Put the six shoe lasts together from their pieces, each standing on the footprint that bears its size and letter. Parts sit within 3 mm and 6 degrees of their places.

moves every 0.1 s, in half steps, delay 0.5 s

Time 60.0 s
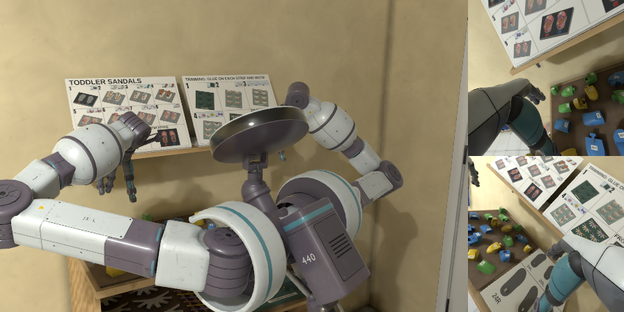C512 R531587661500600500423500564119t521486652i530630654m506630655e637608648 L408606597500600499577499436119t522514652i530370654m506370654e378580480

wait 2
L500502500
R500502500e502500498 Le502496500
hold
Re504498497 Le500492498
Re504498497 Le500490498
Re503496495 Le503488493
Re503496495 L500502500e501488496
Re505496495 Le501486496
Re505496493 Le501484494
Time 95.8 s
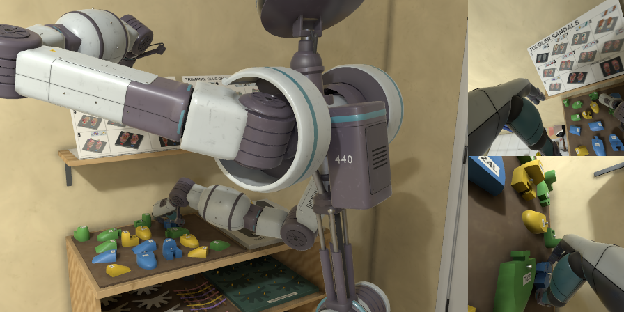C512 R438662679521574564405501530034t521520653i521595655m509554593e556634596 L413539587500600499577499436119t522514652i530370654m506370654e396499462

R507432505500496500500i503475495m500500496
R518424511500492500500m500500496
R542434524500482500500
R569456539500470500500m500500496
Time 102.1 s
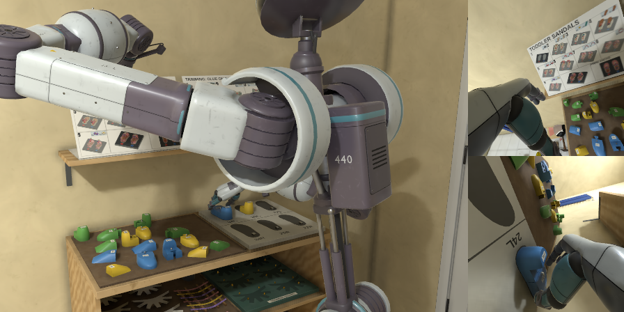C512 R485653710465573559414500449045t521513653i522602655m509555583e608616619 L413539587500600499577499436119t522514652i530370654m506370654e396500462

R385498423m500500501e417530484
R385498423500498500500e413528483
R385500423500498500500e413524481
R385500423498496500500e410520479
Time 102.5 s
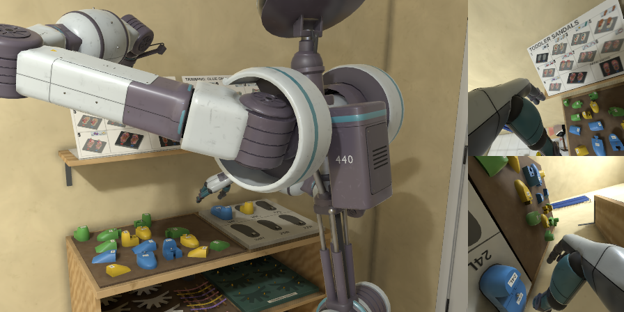C512 R473644701465573558414500449054t522507653i522609655m509555591e604615621 L414539587500600499577499436119t522514652i530370654m506370654e396499462

R385498423e407516476
R385500425e407514474
R385502423500498500500e406512470
R387500423e404506468
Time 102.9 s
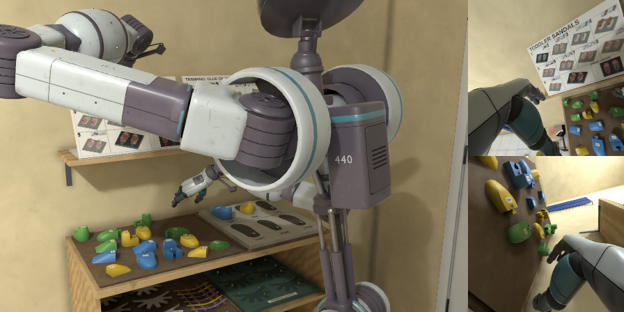C512 R452643687465573558415501448054t522507653i522609655m509554593e588621618 L413539587500600499577499436119t522514652i530370654m506370654e396500462

R387498423500498500500e404502466
R387498423500498502500e403498464
R387502423500496500500e403494462
R385500423e408478478
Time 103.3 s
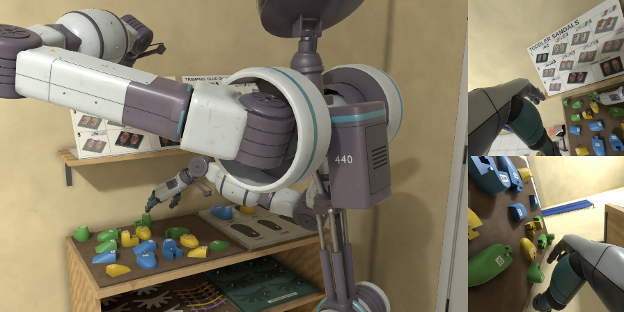C512 R425643670464574557416500446054t522507653i522609655m509554593e568624614 L413540587500600499577499436119t522514652i530370654m506370654e396499462

R383498423e420454510
R387502427500498502500e422452509
R399504443
R409506465498496500500
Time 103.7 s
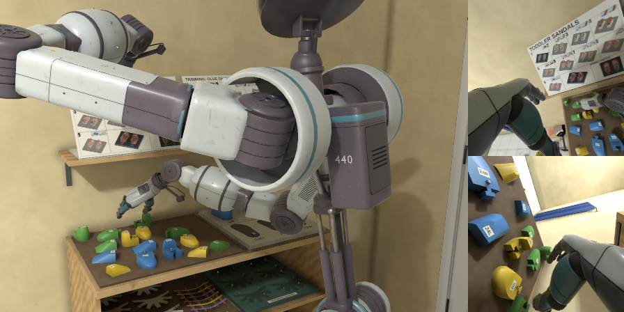C512 R401644654463574556416500445054t522507653i522609655m509554593e548625607 L413540587500600499577499436119t522514652i530370654m506370654e396500462

R427506504
R450510534
R475524538
R489528525
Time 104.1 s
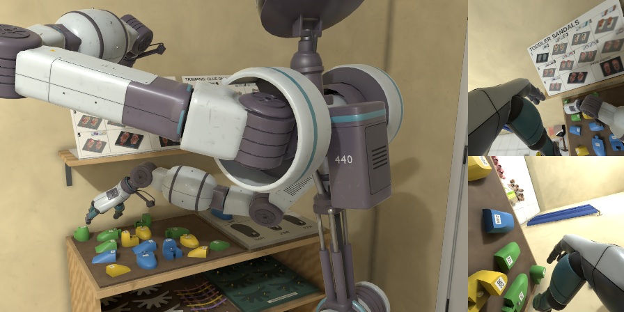C512 R378643638462574556417501444054t522507653i522609655m509554593e530617605 L413539587500600499577499436119t522514652i530370654m506370654e396499462

R498520511
hold
hold
hold
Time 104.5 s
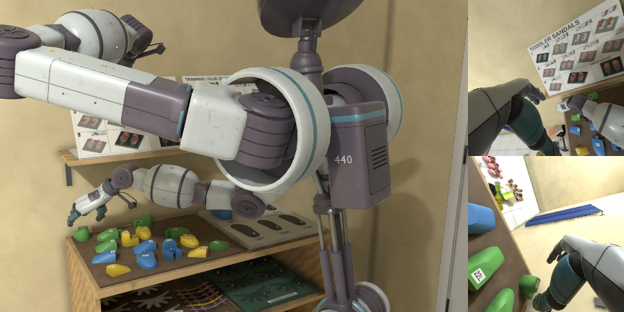C512 R364645640462574555418501443054t522507653i522609655m509554593e515609602 L413540587500600499577499436119t522514652i530370654m506370654e396499462

hold
R500502502
R500502502
R500502502
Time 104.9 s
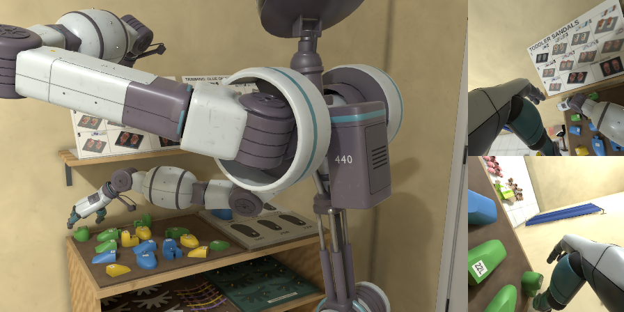C512 R363648642462574555418500443054t522507653i522609655m509554593e513608603 L413539587500600499577499436119t522514652i530370654m506370654e396500462

hold
hold
hold
R492510512t500504500i500497500
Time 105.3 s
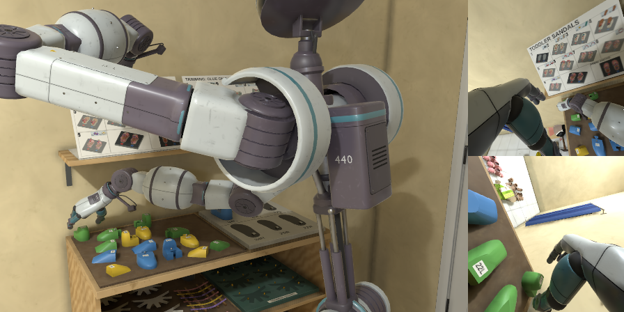C512 R363648642462574555418500443054t522507653i522609655m509554593e513608602 L413540587500600499577499436119t522514652i530370654m506370654e396500462

R484522522t500507500i500493500
R481536528t500510500i500490500
R483544526t500511500i500489500
R489544516502498500500t499510500i500489500
R495532505t500509500i501490500
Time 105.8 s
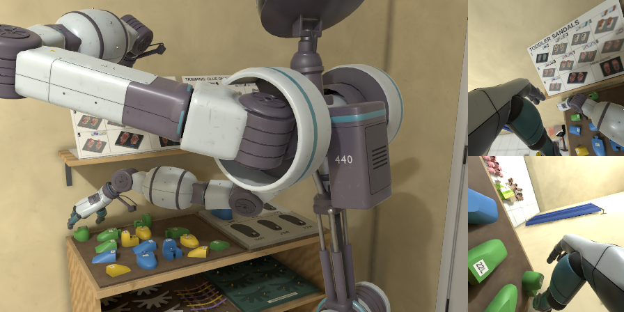C512 R363649642462574555418500443054t522507653i522609655m509554593e513608603 L413539587500600499577499436119t522514652i530370654m506370654e396500462

R502516500t500509500i501490500
R502506500t500509500
Rt500501500i500499500
Rt501506498i501491498m500500498
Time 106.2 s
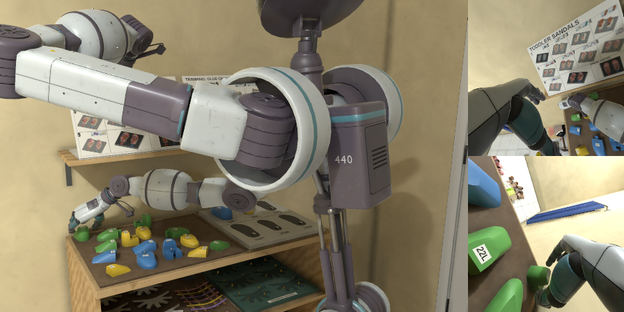C512 R359657647462574555418500443036t522519653i522597655m509554593e508603602 L413540587500600499577499436119t522514652i530370654m506370654e396500462

Rt501515496i502482495m500499496
Rt502522494i504476493
Rt502522495m500500496
Rt502524494i504477494m500500496
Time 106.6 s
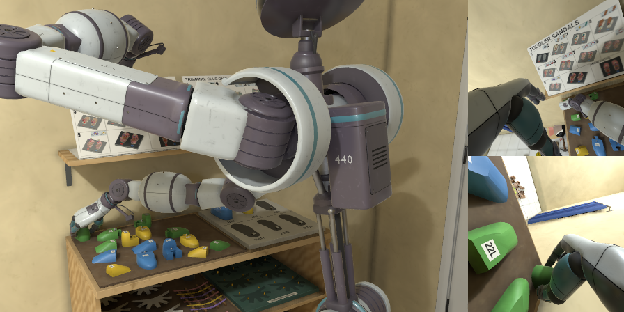C512 R359659648461574555419501442024t521527654i522589655m509554593e506603601 L413539587500600499577499436119t522514652i530370654m506370654e396500462

R502500498i503477494m500500496
Rm500500496
R500498498
Rm500500496
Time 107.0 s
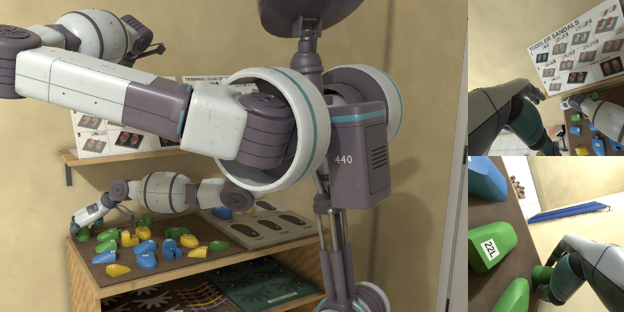C512 R359660648461574555419501442022t522527653i523586654m509554589e506603601 L413540587500600499577499436119t522514652i530370654m506370654e396500462

hold
hold
R500478500m500501498
R503454495
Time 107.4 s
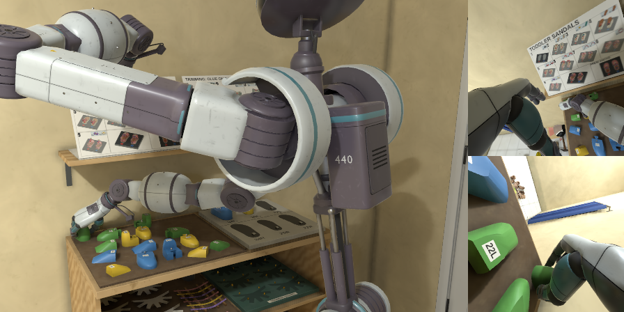C512 R359659647461574555419501442022t521528653i523586654m509554584e506603601 L413540587500600499577499436119t522514652i530370654m506370654e396500462

R514438479
R527440454
R544448432
R559456425498502500500
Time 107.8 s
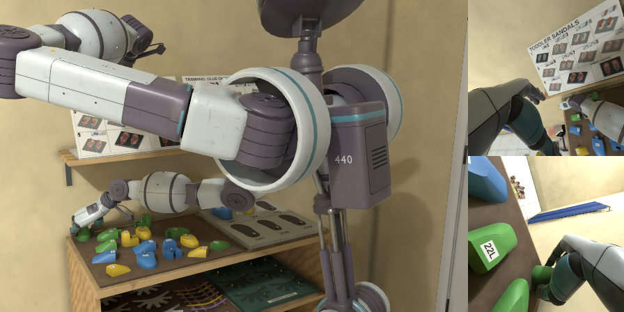C512 R359659647461574555419501442022t522528653i523586654m509554580e506603601 L413539587500600499577499436119t522514652i530370654m506370654e396500462

R577470446
R594480481500502500500e591540525
R609488525500502500500e602528543
R618496552
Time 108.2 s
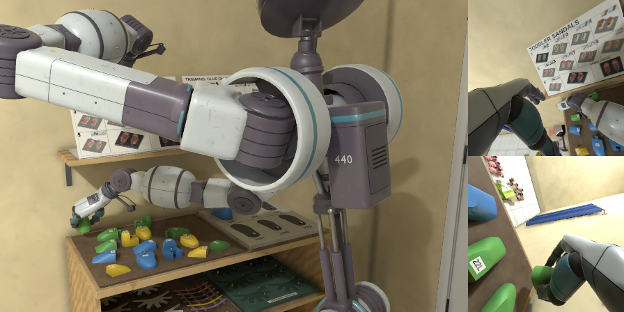C512 R363647641461574555419501442022t522528653i523586654m509555579e512606603 L413540587500600499577499436119t522514652i530370654m506370654e396500462

R622504568498502498500
R620502570
R618500572
R620500572500502500500
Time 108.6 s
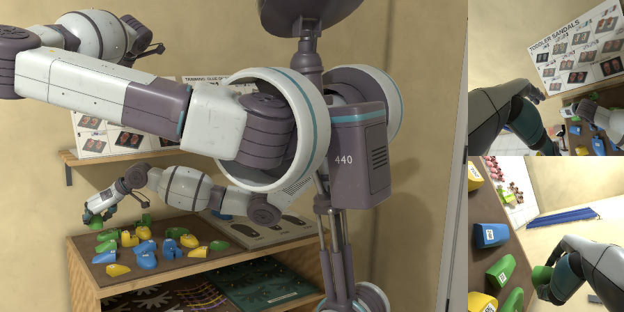C512 R380641632462573556418501443022t522528653i523586654m509555579e528617605 L413539587500600499577499436119t522514652i530370654m506370654e396500462

R620502572
R622502571e612486529
R620502572500502498500
R620500570
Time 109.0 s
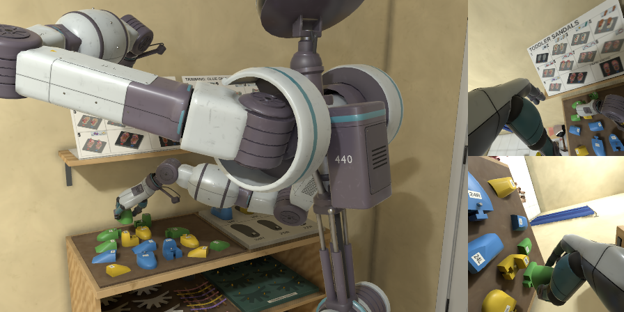C512 R404641646462574556417500444022t522528653i523586654m509555579e551620614 L413539587500600499577499436119t522514652i530370654m506370654e396500462

R620500572498502500500
R620500572498502500500
R620502572e605458516
R618500572500502500500
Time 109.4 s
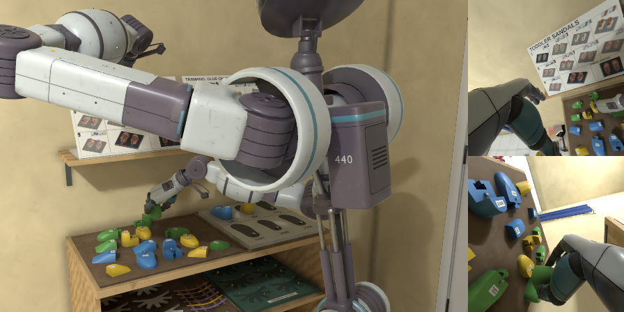C512 R426641658463574556417500445022t522528653i523586654m509555579e574618621 L413539587500600499577499436119t522514652i530370654m506370654e396500462

R620502572
R620500570
R618500570500502498500
R618500568
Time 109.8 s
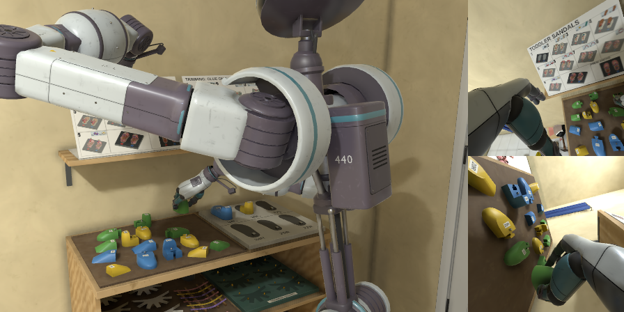C512 R454641674464574556416500446022t522528653i523586654m509555579e598611626 L413540587500600499577499436119t522514652i530370654m506370654e396500462

R618502568500502500500e576450495
R620502570e569456490
R618502570500502500500
R618498570
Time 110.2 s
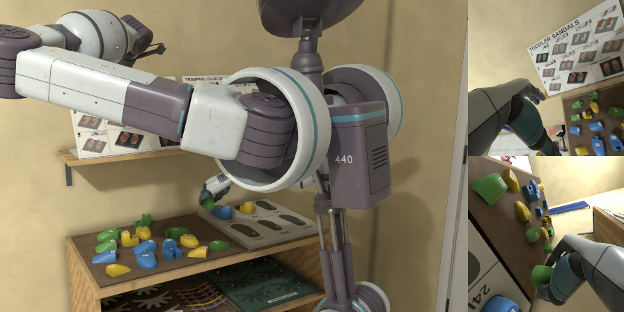C512 R475641687464574556415499447022t522528653i523586654m509555579e619601629 L413540587500600499577499436119t522514652i530370654m506370654e396500462

R618500568500502498500
R618502570
R614506569500504500500
R606512562
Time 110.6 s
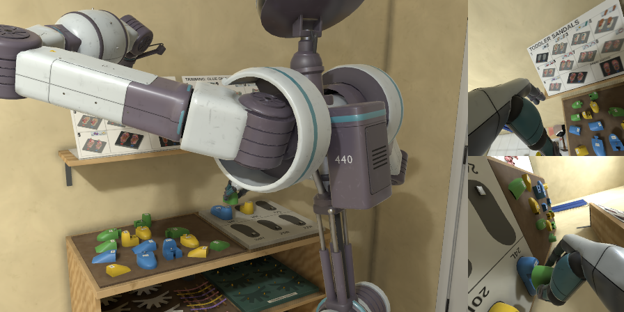C512 R503642703464574557415499448022t522528653i523586654m509555579e635590628 L413540587500600499577499436119t522514652i530370654m506370654e396500462

R583526547e508506490
R553540532
R525548515
R507546505
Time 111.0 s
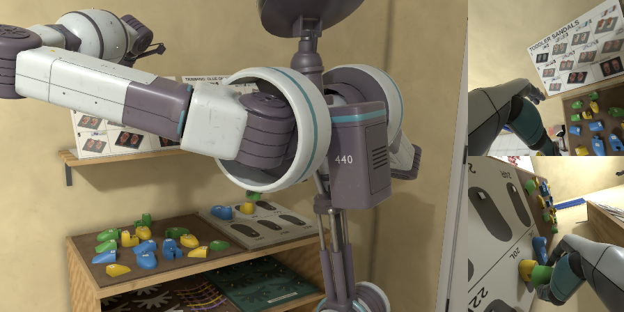C512 R527641717465574557414499448022t522528653i523586654m509555579e645585625 L413539587500600499577499436119t522514652i530370654m506370654e396500462

R498528500
R498512500
hold
hold
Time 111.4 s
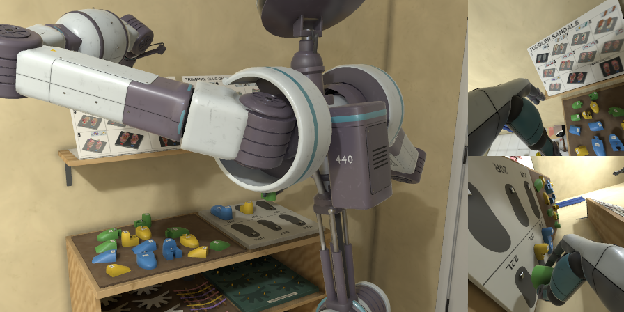C512 R543647726465574557414498449022t522528653i523586654m509555579e647587622 L414539587500600499577499436119t522514652i530370654m506370654e396499462

hold
hold
hold
R500504498
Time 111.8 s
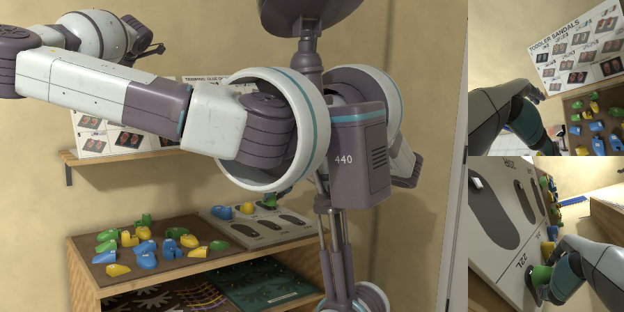C512 R543653726465574557414499449022t522528653i523586654m509555579e644591621 L413539587500600499577499436119t522514652i530370654m506370654e396499462

R500508498500498498500
R502508500
R500506500
R500506500
R500506500
R500504500
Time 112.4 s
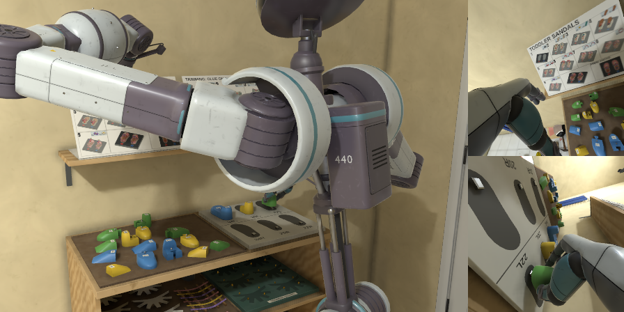C512 R543653726466574557414499450022t522528653i523586654m509555579e644591621 L413540587500600499577499436119t522514652i530370654m506370654e396499462

R500506500
R500506500
R500508500
R500510500
